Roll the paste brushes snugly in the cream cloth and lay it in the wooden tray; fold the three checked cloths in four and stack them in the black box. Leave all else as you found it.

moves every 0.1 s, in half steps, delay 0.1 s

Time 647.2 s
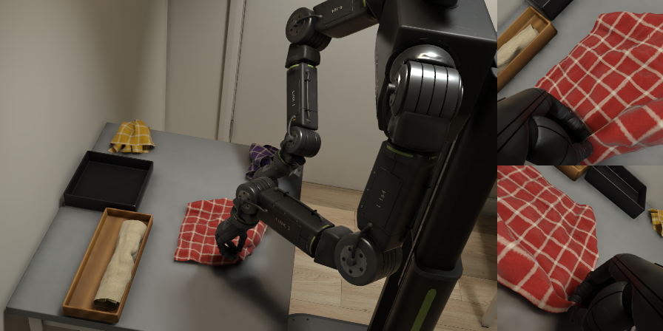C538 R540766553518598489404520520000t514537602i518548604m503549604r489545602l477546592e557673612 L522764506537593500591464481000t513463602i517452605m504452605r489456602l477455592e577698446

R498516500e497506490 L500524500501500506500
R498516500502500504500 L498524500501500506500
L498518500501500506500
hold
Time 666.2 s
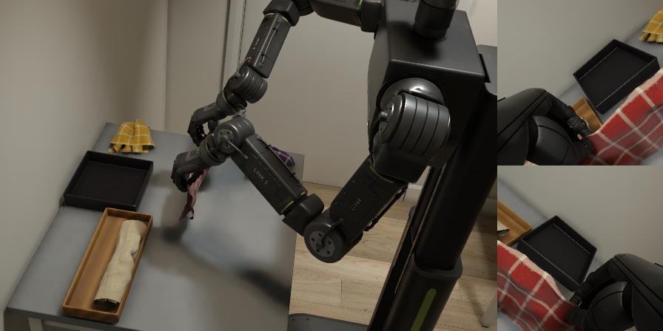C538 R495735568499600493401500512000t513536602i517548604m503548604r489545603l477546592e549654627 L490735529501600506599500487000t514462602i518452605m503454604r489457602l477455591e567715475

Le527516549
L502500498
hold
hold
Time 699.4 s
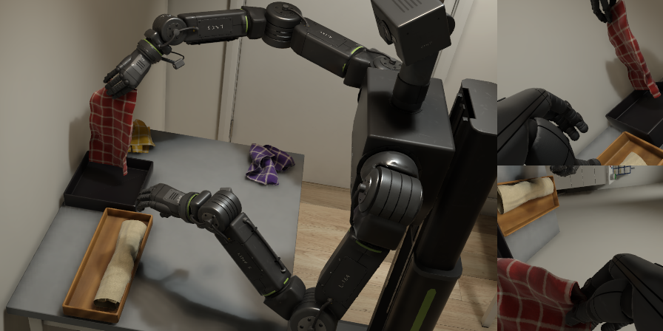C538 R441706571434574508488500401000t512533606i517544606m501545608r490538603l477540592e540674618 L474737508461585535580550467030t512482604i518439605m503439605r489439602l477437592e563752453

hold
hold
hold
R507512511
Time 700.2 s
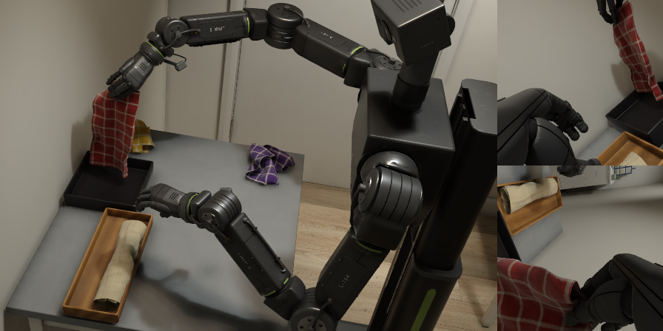C538 R442710574434574508488500401000t512533606i517544606m501545608r490538603l477540592e541675620 L474737508461585535580550467030t512482604i518439605m503439605r489439602l477437592e563752453

R509534507
R507532495504500500500
R502530484506500501500
R499528472508500499500
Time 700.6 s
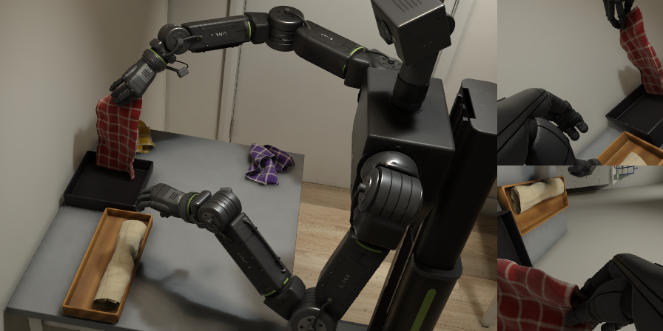C538 R443715575434574509488501401000t512533606i517544606m501545608r490538603l477540592e542678622 L474737508461585535580550467030t512482604i518439605m503439605r489439602l477437592e563752453

R496526463508500499500e480490474
R496524457508500499500e479492472
R496524459
R496524459506500499500
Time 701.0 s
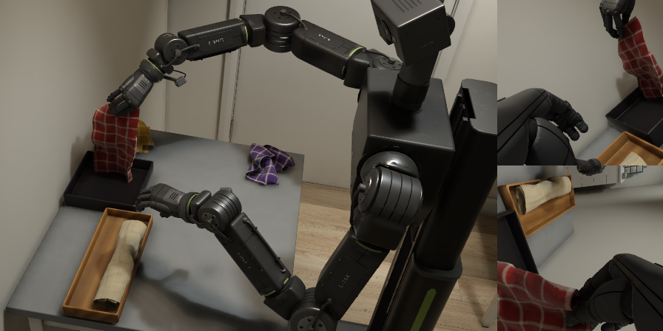C538 R443719570434574512488505401000t512533606i517544606m501545608r490538603l477540592e540677619 L474737508461585535580550467030t512482604i518439605m503439605r489439602l477437592e563753453

R496524461
R496526459504500500500
R496526459504500500500
R496528457
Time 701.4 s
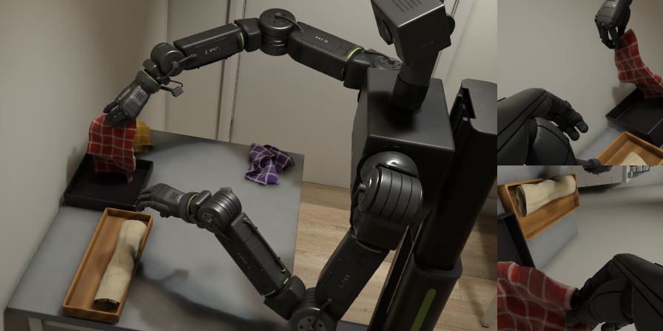C538 R441724564434574514488508401000t512533606i517544606m501545608r490538603l477540592e537677615 L474737508461585535580550467030t512482604i518439605m503439605r489439602l477437592e563753453

R496530457
R496534457
R496536457498500500500
R496538457
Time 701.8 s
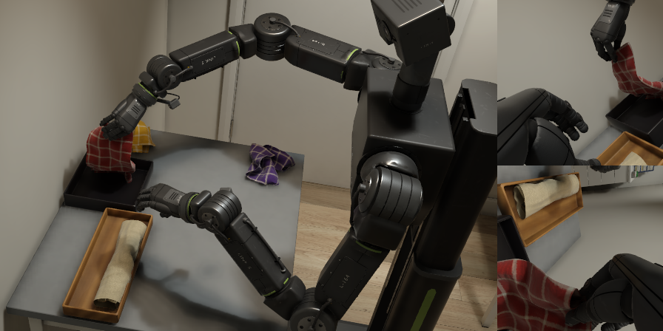C538 R440729557434574515488509401000t512533606i517544606m501545608r490538603l477540592e534679610 L474737508461585535580550467030t512482604i518439605m503439605r489439602l477437592e563753453

R496538457496500502500
R496540461496500502500
R496540461494500501500
R498540464494500501500
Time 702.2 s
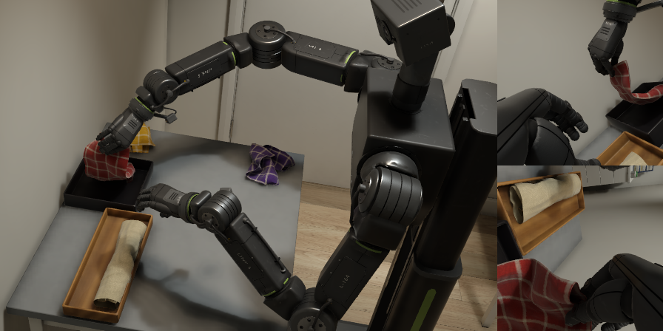C538 R439735551434574513488507401000t512533606i517544606m501545608r490538603l477540592e531682605 L474737508461585535580550467030t512482604i518439605m503439605r489439602l477437592e563753453

R497540466492500501500
R497540468492500501500
R497538470492500501500
R498528478494500501500
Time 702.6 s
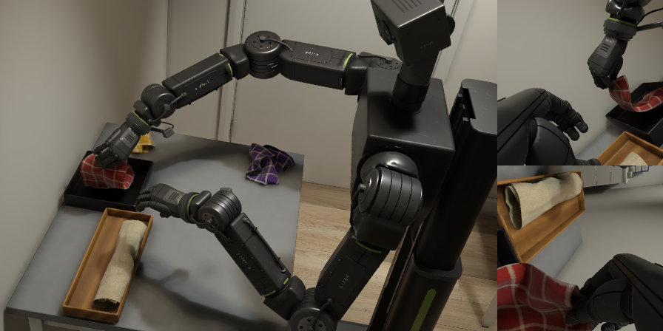C538 R438742545434575510488502401000t512533606i517544606m501545608r490538603l477540592e530687601 L474737508461585535580550467030t512482604i518439605m503439605r489439602l477437592e563753453

R501516486
hold
hold
hold
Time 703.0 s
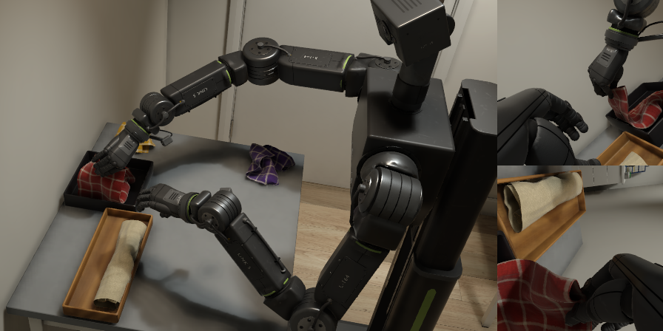C538 R438745543434575508488500401000t512533606i517544606m501545608r490538603l477540592e529690599 L474737508461585535580550467030t512482604i518439605m503439605r489439602l477437592e563753453

hold
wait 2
R503502506492500501500
R504504517484500502500
R505508527478500504500
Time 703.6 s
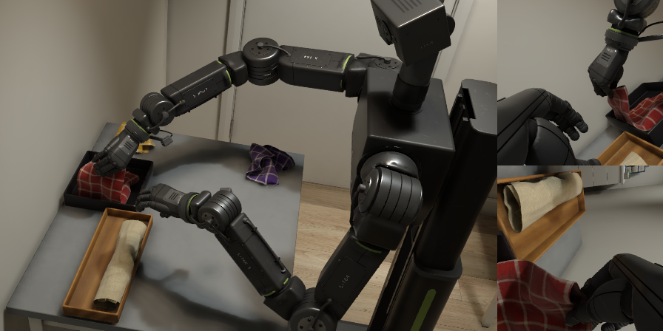C538 R438745543434574508488499401000t512533606i517544606m501545608r490538603l477540592e530691599 L474737508461585535580550467030t512482604i518439605m503439605r489439602l477437592e563753453

R505508533476500504500
R506510539476500504500
R506510543476500504500
R507512547476500504500
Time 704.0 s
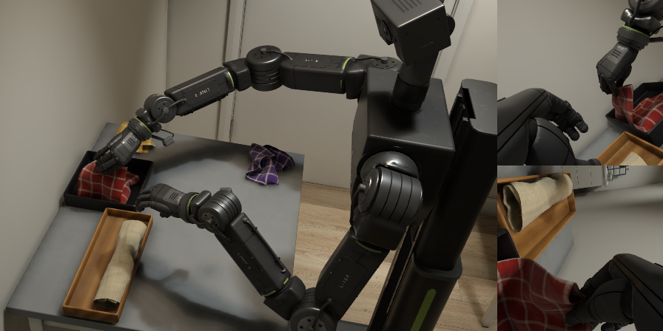C538 R438746547433574498488487402000t512533606i517544606m501545608r490538603l477540592e533699604 L474737508461585535580550467030t512482604i518439605m503439605r489439602l477437592e563753453

R507514549476500504500
R507516553475500506500
R507518551475500506500
R509520551476500504500
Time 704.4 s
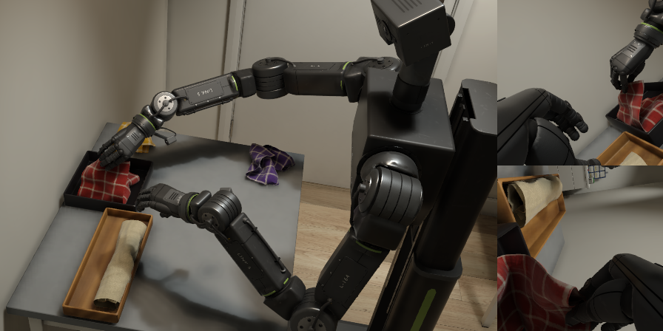C538 R439749554432572489488474404000t512533606i517544606m501545608r490538603l477540592e538708607 L474737508461585535580550467030t512482604i518439605m503439605r489439602l477437592e563753453

R509524549480500504500
R509528547482502502500
R508530543482502502500
R508532539484500502500
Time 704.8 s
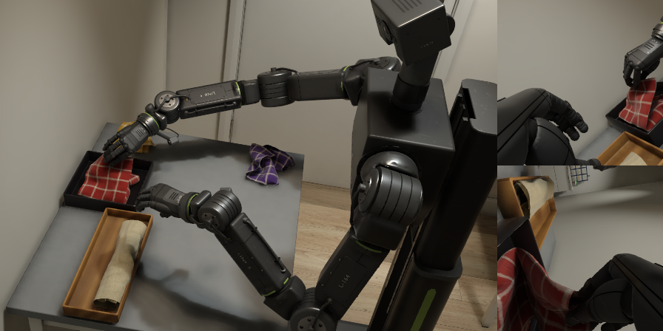C538 R440752562430569480489462408000t512533606i517544606m501545608r490538603l477540592e542715607 L474737508461585535580550467030t512482604i518439605m503439605r489439602l477437592e563753453

R507532535484500502500
R505530529488500503500
R506528523490500501500
R504526519492500501500
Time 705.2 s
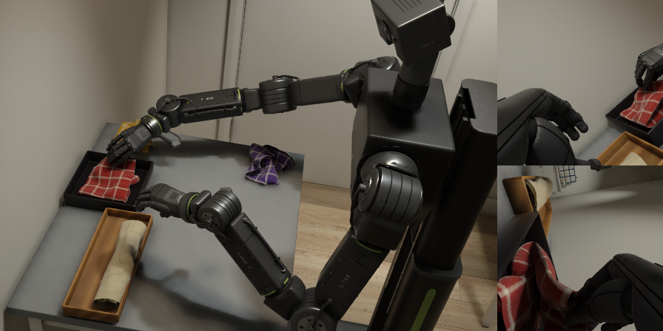C538 R440757568430566474489454412000t512533606i517544606m501544608r490538603l477540592e543719605 L474737508461585535580550467030t512482604i518439605m503439605r489439602l477437592e563753453

R505522513
R505516509496500502500
hold
hold
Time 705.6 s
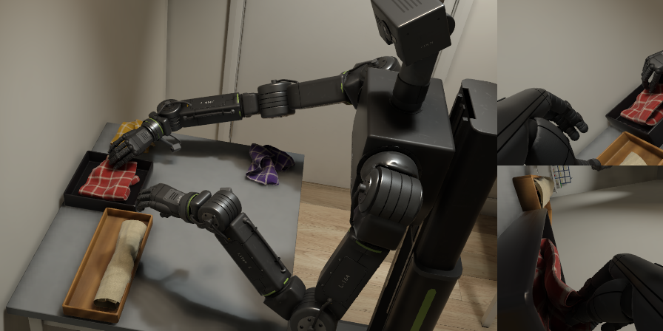C538 R441761571429565472490451414000t512533606i517544606m501544608r490538603l477540592e542721602 L474737508461585535580550467030t512482604i518439605m503439605r489439602l477437592e563753453

hold
R502498500
hold
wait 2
R502498498 L480502520498500496500t500502500i500498500m500498500r500498500l500498500
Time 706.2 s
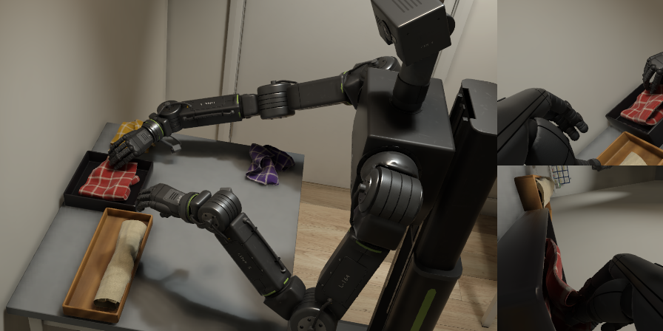C538 R441762571429564471490450414000t512533606i517544606m501544608r490538603l477540592e542721601 L474737508461585535580550467030t512482604i518439605m503439605r489439602l477437592e563753453

R502500496 L458504542497500490500t500503500i500497500m500497500r500497500l500497500e441482530
R503500494 L440506558495500485500t500503500i500497500m500497500r500497500l500497500e418472536
R503502494 L435508564494500483500i500498500m500498500e409462527
R503502494 L435510566494500483500t501503500i500497500m500497500r500497500l500498500e409456525
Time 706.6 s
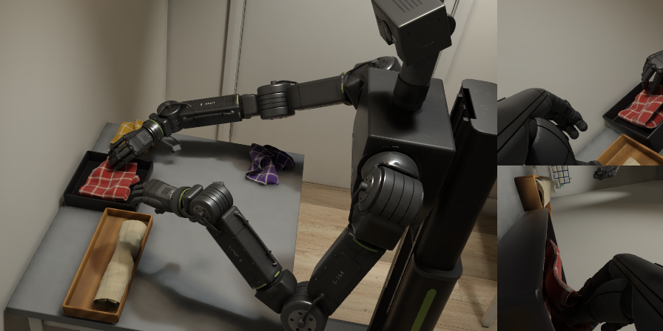C538 R441762570429564471490450414000t512533606i517544606m501544608r490538603l477540592e542721601 L469738512465587534582546467035t512484604i518437605m503437605r489436602l477434592e557751456

R503500494 L437514564494498481500l500498500e410448519
R503500494 L440514562494498481500t500503500i500497500m500497500r500497500l500497500e412442515
R503500494 L442516561494498481500t500503500e417442522
R503500494 L444520563494500483500i500498500m501498500r500498500l500498500e423438527
